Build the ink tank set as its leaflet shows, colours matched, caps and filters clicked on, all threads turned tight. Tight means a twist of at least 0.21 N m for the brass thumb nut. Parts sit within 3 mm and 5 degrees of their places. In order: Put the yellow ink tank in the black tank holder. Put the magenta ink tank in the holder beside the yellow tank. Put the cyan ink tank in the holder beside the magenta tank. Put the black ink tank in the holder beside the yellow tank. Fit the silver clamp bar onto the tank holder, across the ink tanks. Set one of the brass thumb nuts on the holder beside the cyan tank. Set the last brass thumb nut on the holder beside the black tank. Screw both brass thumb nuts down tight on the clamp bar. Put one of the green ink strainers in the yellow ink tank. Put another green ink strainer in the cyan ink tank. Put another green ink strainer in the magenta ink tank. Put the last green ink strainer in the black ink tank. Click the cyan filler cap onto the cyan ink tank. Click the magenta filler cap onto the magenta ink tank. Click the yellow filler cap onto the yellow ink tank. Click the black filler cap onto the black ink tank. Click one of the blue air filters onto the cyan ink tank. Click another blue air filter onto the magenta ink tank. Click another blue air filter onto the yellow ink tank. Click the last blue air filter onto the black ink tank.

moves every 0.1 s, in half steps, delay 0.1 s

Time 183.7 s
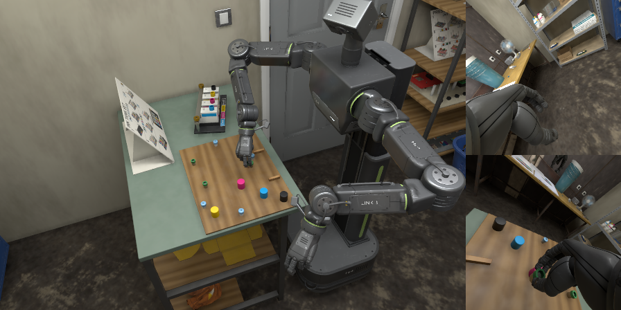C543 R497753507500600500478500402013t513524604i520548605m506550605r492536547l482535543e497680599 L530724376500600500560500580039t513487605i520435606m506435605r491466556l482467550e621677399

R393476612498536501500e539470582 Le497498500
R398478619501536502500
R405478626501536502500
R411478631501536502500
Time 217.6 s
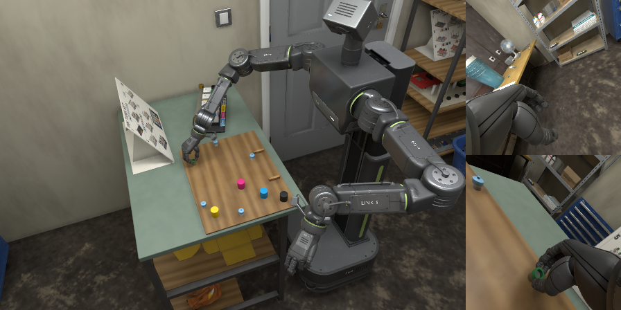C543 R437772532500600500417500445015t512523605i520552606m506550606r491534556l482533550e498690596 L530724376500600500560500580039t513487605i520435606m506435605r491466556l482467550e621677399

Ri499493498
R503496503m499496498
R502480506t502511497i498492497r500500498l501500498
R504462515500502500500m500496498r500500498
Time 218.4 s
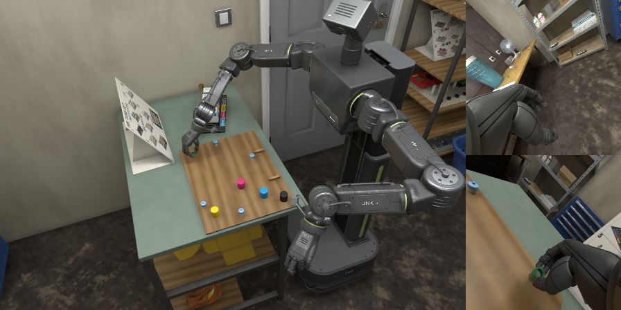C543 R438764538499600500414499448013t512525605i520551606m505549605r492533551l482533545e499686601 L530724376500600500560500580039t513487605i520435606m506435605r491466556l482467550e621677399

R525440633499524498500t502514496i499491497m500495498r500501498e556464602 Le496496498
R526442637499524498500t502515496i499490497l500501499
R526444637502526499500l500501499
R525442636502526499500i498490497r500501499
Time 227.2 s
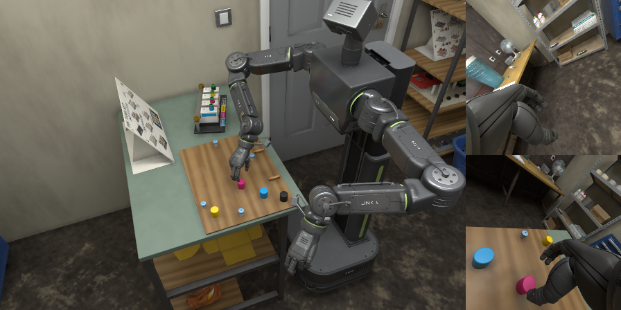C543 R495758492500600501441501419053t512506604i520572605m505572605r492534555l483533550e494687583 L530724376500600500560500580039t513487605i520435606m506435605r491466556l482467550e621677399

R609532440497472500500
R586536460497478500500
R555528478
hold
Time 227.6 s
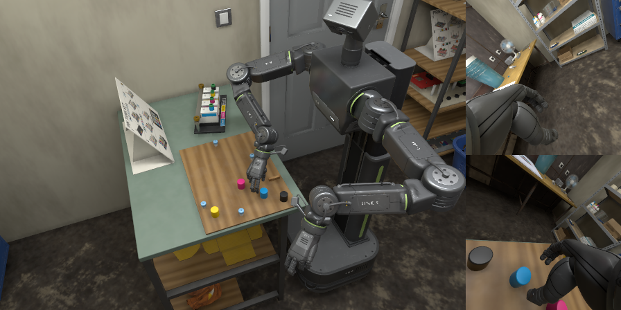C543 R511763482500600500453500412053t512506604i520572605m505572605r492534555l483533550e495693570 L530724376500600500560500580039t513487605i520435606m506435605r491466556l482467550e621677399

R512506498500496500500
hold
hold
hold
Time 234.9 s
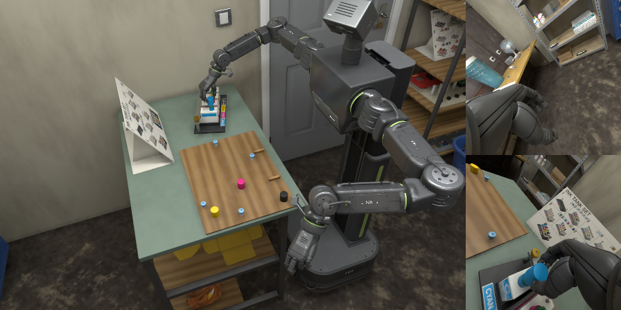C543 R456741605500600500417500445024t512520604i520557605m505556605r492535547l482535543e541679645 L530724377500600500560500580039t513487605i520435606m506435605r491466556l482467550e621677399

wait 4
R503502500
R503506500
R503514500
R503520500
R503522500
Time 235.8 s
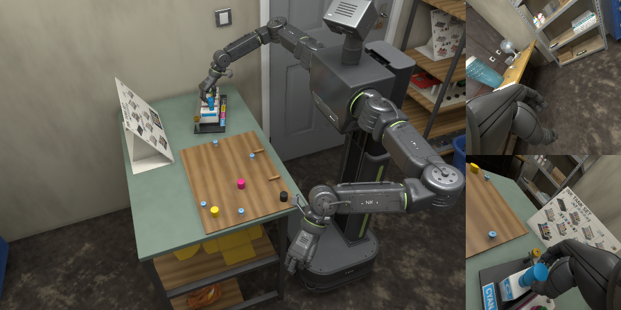C543 R456742605500600500417500445024t512520604i520557605m505556605r492535547l482535543e541679645 L530724377500600500560500580039t513487605i520435606m506435605r491466556l482467550e621677399

R503520500
R503516500
R503512500
hold
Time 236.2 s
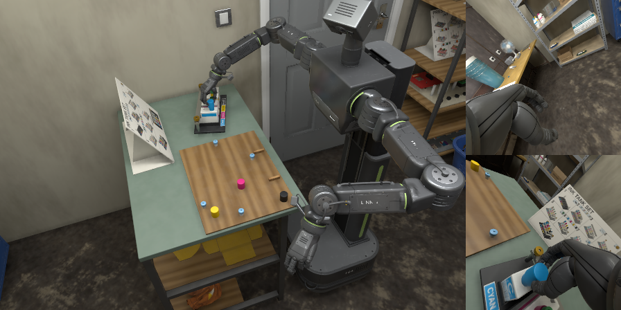C543 R456745604500600500417500445024t512520604i520557605m505556605r492535547l482535543e540679645 L530724377500600500560500580039t513487605i520435606m506435605r491466556l482467550e621677399

hold
hold
hold
R500504503t504520494r500501500
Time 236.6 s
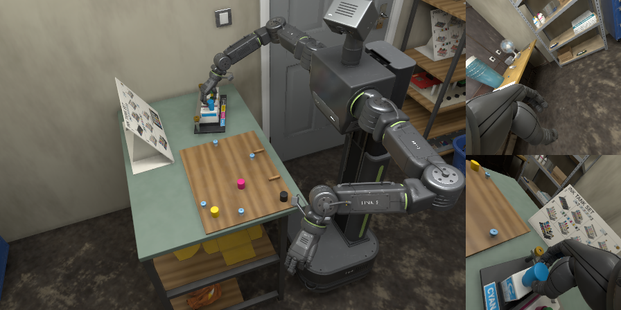C543 R456745604500600500417500445024t512520604i520557605m505556605r492535547l482535543e540679645 L530724376500600500560500580039t513487605i520435606m506435605r491466556l482467550e621677399

R500502503
hold
R500502500
R502502499
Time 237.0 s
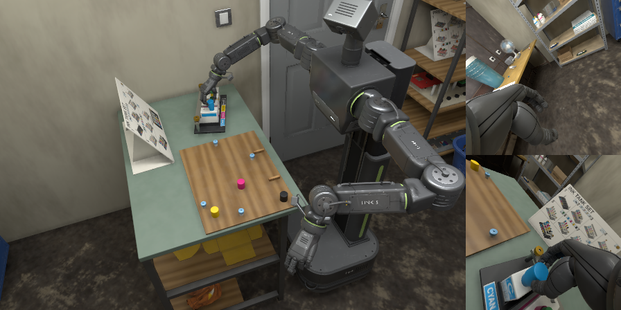C543 R456745604500600500417500445024t513520604i520557605m505556605r492536547l482535543e540679644 L530724376500600500560500580039t513487605i520435606m506435605r491466556l482467550e621677399

R504502499
R506502498498500501500
R506502501
R507502502
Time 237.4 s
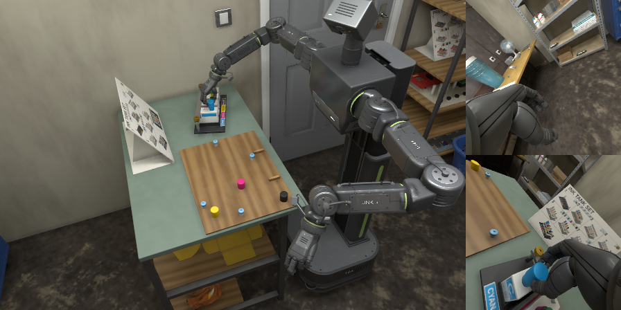C543 R456745604500600500417500445024t513520604i520557605m505556605r492536547l482535543e540679644 L530724376500600500560500580039t513487605i520435606m506435605r491466556l482467550e621677399

R505502503
R504502505
R502502506
R501502507
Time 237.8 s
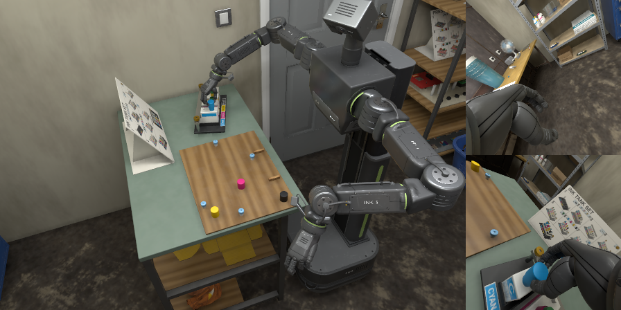C543 R456745604500600500417500445024t514520604i520557605m505556605r492536547l482535543e541679645 L530724376500600500560500580039t513487605i520435606m506435605r491466556l482467550e621677399

hold
R498500504t501520494
R498498501
R499498498
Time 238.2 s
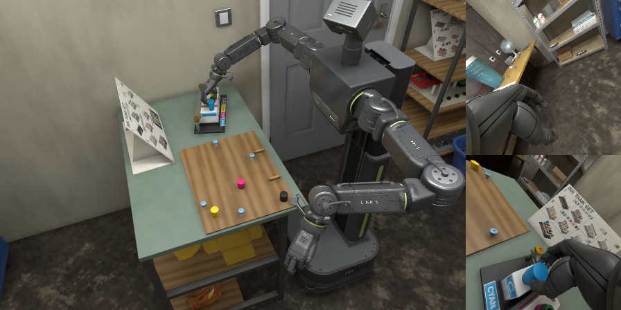C543 R456746605500600500417500445024t514520604i520557605m505556605r492536547l482535543e541679645 L530724377500600500560500580039t513487605i520435606m506435605r491466556l482467550e621677399

R500498497
R500500497
R503502497
hold
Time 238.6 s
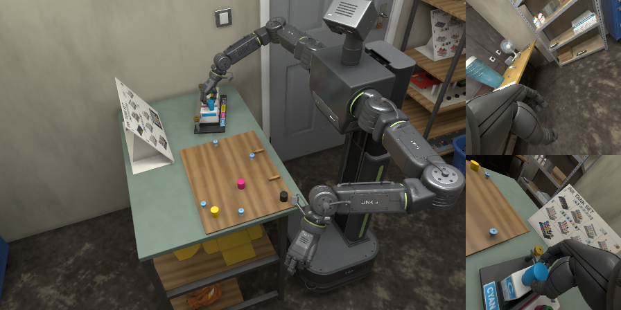C543 R456746605500600500417500445024t513520604i520557605m505556605r492536547l482535543e540679645 L530724377500600500560500580039t513487605i520435606m506435605r491466556l482467550e621677399

R504502499
hold
hold
hold
R501508502
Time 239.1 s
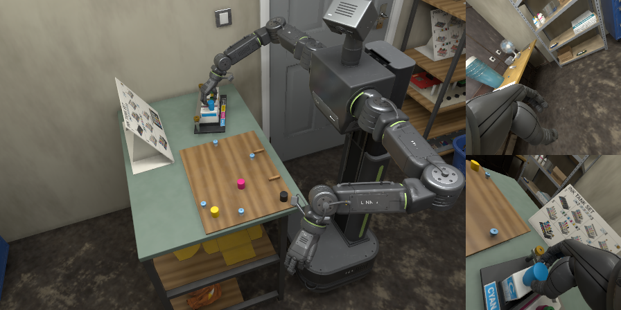C543 R456746604500600500417500445024t513520604i520557605m505556605r492536547l482535543e540679645 L530724377500600500560500580039t513487605i520435606m506435605r491466556l482467550e621677399

R501516502
R501522502
R503522500
R502520499
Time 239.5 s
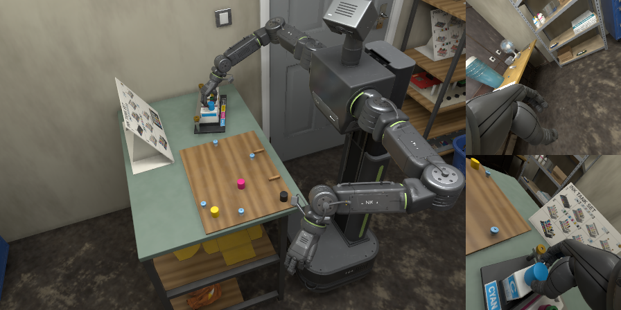C543 R456749605500600500417500445024t513520604i520557605m505556605r492536547l482535543e540679644 L530724376500600500560500580039t513487605i520435606m506435605r491466556l482467550e621677399

R502516499
R502516499
hold
R501506502
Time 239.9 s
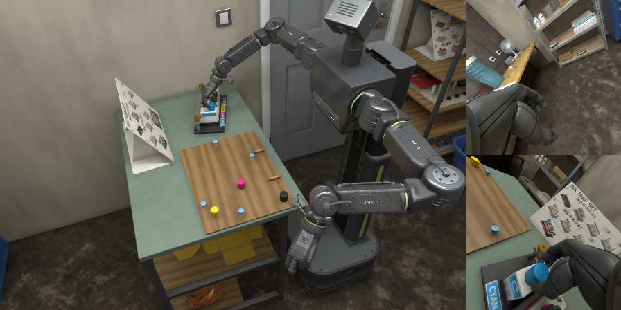C543 R456750604499600500416499445024t512519604i520556605m505555605r492536547l482535543e539679644 L530724376500600500560500580039t513487605i520435606m506435605r491466556l482467550e621677399

R501498502
R501492502
R503488500
R503488500
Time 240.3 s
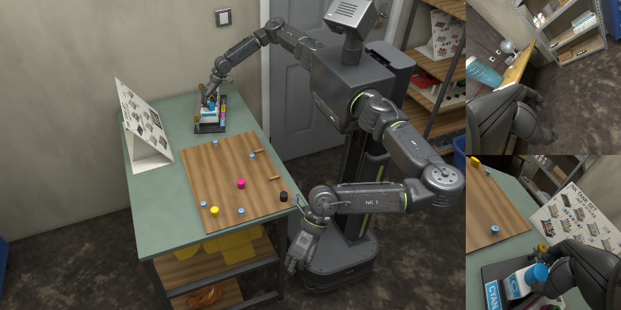C543 R456749605500600500416500445024t513519604i520556605m505555605r492536547l482535543e539679644 L530724376500600500560500580039t513487605i520435606m506435605r491466556l482467550e621677399

hold
R502490499
hold
Rt501521494
hold
Rt500516496i499492498m500494498
Rt500505499i500497499m500498499
R502494499t500499500i500501500m500501500
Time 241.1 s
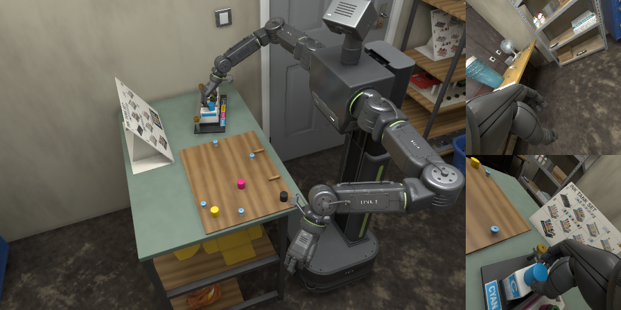C543 R456749605500600500416500445025t513519604i520557605m505556605r492536547l482535543e540679644 L530724377500600500560500580039t513487605i520435606m506435605r491466556l482467550e621677399

Rt500499500m500501500
R503496500t500499500i500502500m500502500
R503490500t500499500i500503500m500503500
R503480497t500496500i500506500m500507500r500499501l500499501
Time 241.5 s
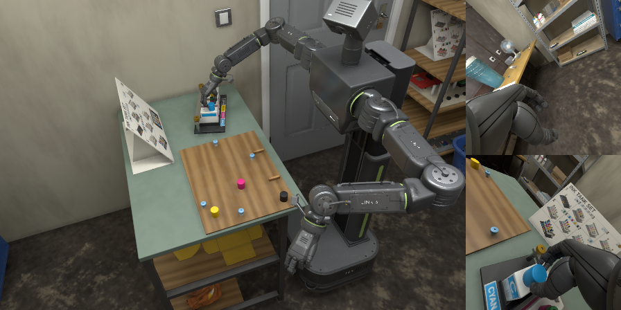C543 R456748605500600500417499445029t512516605i520558605m505557606r492536547l482535543e540679644 L530724377500600500560500580039t513487605i520435606m506435605r491466556l482467550e621677399

R507462486500498500500t501490500i500511500m500512500r500498503l501498502
R512450467500496500500t500489500i500511500m500512500r500499505l500499504
R516458432500490500500t500494500r500499503l500499503
R516476398500486500500r500500502
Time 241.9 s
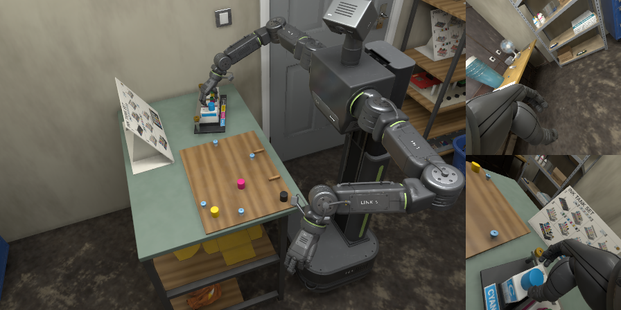C543 R457744603500600500417500444048t513508605i520569605m505568606r492534550l482533545e541679645 L530724377500600500560500580039t513487605i520435606m506435605r491466556l482467550e621677399

R510500372500482500500r500500502l500500501
R504514361499480498500l500500501
R500522357499480498500r500500502
R502524355500480500500r500500502l500500501e410486442 Le499500498
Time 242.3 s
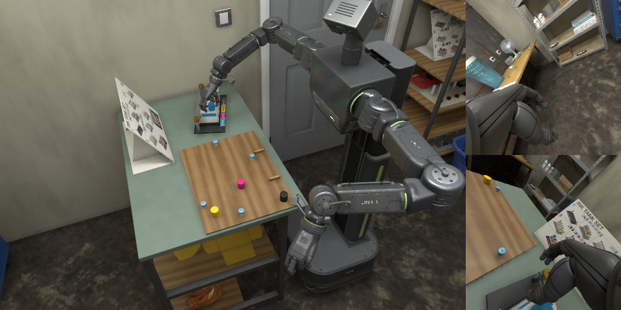C543 R458742586500600500422500438053t512506605i520572605m505572605r492534553l482533547e534678642 L530724376500600500560500580039t513487605i520435606m506435605r491466556l482467550e621677399

R509526355498482501500l501500501e411488436
R516526357498482501500r500500502l501500502e412492432
R522528357498482501500e417494426
R526528359500482500500e419502422
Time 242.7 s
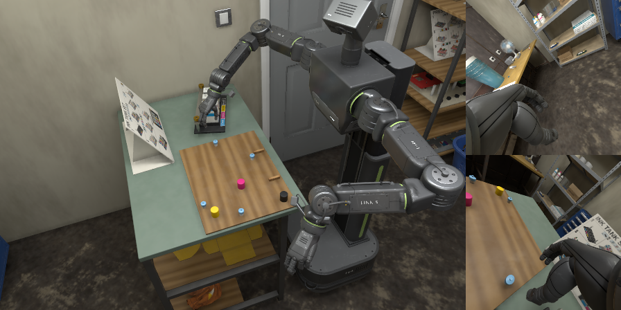C543 R458746564500600500428500430053t512506605i520572605m505572605r492534555l482533549e521676633 L530724376500600500560500580039t513487605i520435606m506435605r491466556l482467550e621677399

R534528360500482500500l500500501e425506419
R541528362498482501500
R549528363498482501500
R555528366498482501500
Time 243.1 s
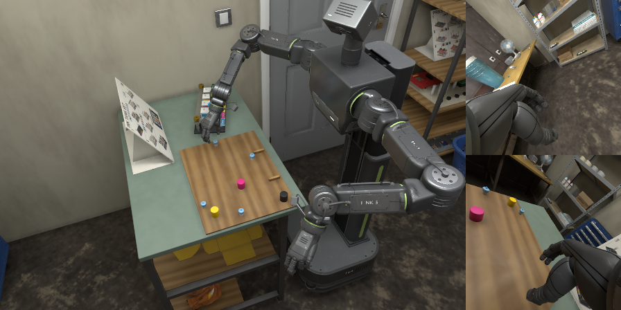C543 R462751542500600501435501424053t512506605i520572605m505572605r492534556l482533550e509677621 L530724376500600500560500580039t513487605i520435606m506435605r491466556l482467550e621677399

R560528369497482500500
R566528373497482500500
R574530376497482500500e460534405
R580530381498482501500
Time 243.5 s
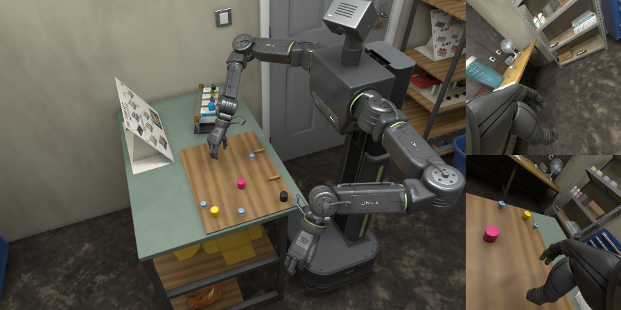C543 R471755521500600500443500418053t512506605i520572605m505572605r492534556l482533550e501681608 L530724376500600500560500580039t513487605i520435606m506435605r491466556l482467550e621677399

R584530388498482501500
R583530397498482501500
R573534416500486500500
R557534437499488498500
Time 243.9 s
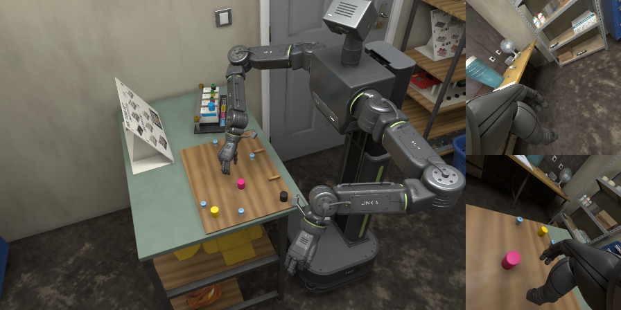C543 R483760503500600500451500413053t512506605i520572605m505572605r492534556l482533550e496687594 L530724376500600500560500580039t513487605i520435606m506435605r491466556l482467550e621677399

R535526463
hold
hold
R503502500498500501500
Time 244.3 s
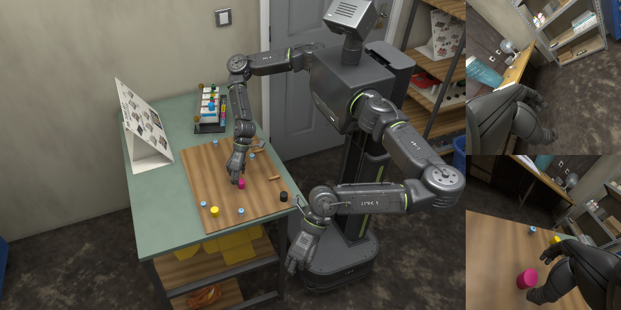C543 R490765495501600500455500411053t512506605i520572605m505572605r492534556l482533550e496692586 L530724376500600500560500580039t513487605i520435606m506435605r491466556l482467550e621677399

hold
hold
R501498502
R503500503t500502500i500497500m500497500
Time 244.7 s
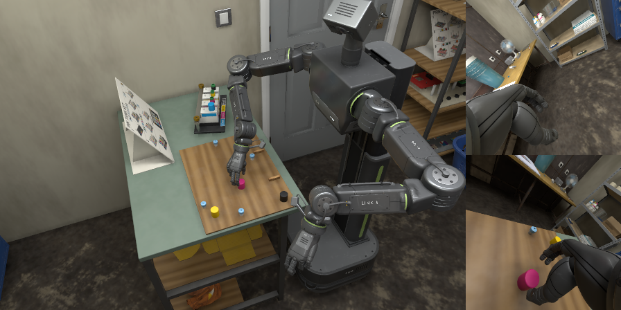C543 R490765495500600500455500411053t512506605i520572605m505572605r492534556l482533550e496693586 L530724376500600500560500580039t513487605i520435606m506435605r491466556l482467550e621677399

R504514505t500504500i500495500m500495500
R506530508t500504500m500495500e502514493
R505540506t500504500i500495500m500495500
R505538506t500504500i500495500m500495500
R503526503t500504500i500495500m500495500
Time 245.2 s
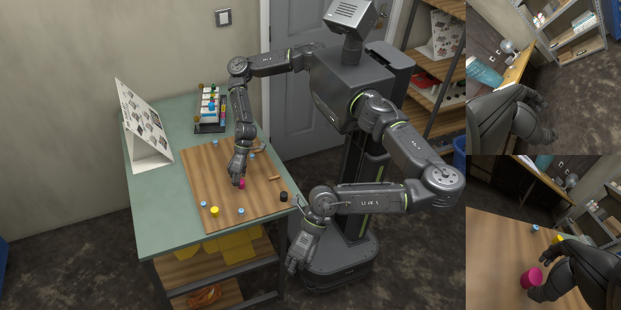C543 R490768495500600500455500411044t513510605i520567605m505566606r492534556l482533550e496694586 L530724376500600500560500580039t513487605i520435606m506435605r491466556l482467550e621677399

R503514503t500504500i500495500m500494500
Rt500504500i500495500m500494500
Rt500504500i500494500m500494500
Rt500505500i500494500m500494500
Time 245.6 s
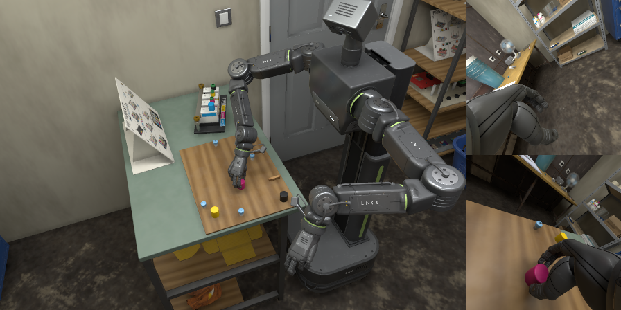C543 R491772495500600500455500411033t513515605i520560605m505559606r492534556l482533550e496696585 L530724376500600500560500580039t513487605i520435606m506435605r491466556l482467550e621677399

Rt500505500i500494500m500494500
Rt500500499i500496500m500500499
Rt500509498i499496499m500496498r500500499l500500499
Rt501518496i499494498m500492497r500500497l500500498
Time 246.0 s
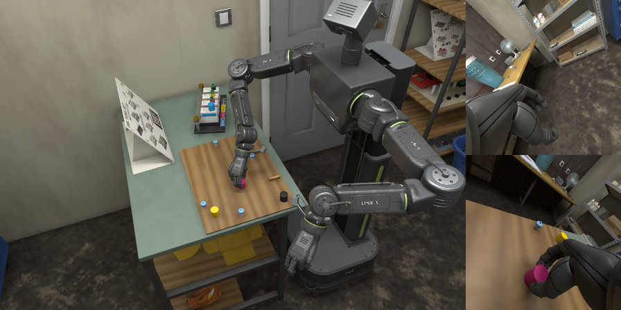C543 R491772495500600500455500411027t513515605i520555606m505555606r492534556l482533550e496696585 L530724376500600500560500580039t513487605i520435606m506435605r491466556l482467550e621677399

Rt502521495i498492497m499491497
Rt502516497i499493498m499492498l501500498
Rm500492497r500500498l501500498
Rr500500498
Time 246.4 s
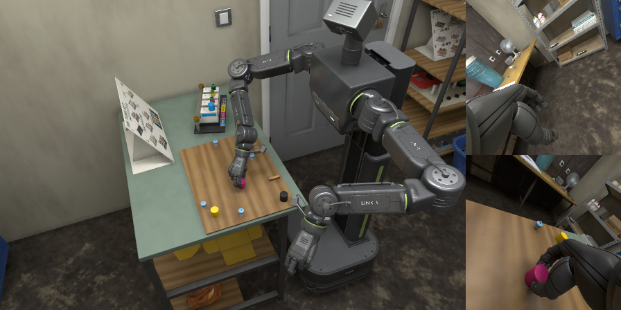C543 R491772496500600500455500411025t513518604i520555605m505555606r492534553l482533548e496696585 L530724376500600500560500580039t513487605i520435606m506435605r491466556l482467550e621677399

Rr500500498l500500498
R500498503
R501498504r500500498l500500498
hold
Rt500517496r500500498l500501498
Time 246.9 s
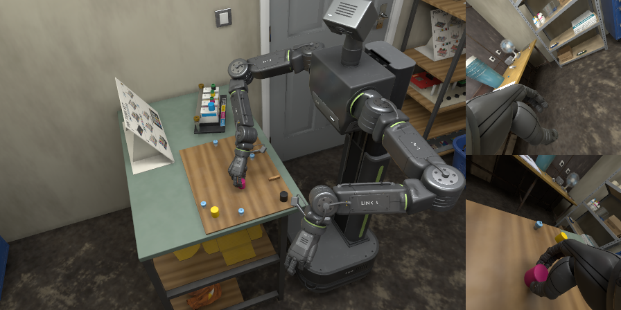C543 R491772496500600500455500411025t513517605i520555606m506555606r492534550l482533545e496696585 L530724376500600500560500580039t513487605i520435606m506435605r491466556l482467550e621677399

Rr500501498
Ri498492498
Rt501518495i498492497m499491496l500501499
Rr499501499
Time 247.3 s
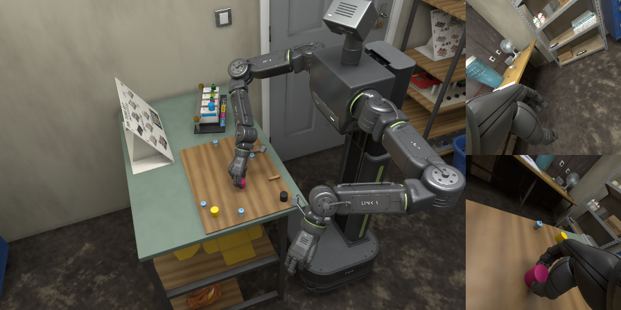C543 R491772496500600500455500411025t512518604i520555606m506555606r492535548l482534543e496696586 L530724376500600500560500580039t513487605i520435606m506435605r491466556l482467550e621677399

R498488504t502519495i499491497
R495468509
R479452525500504500500r500501499
R457442551500508500500
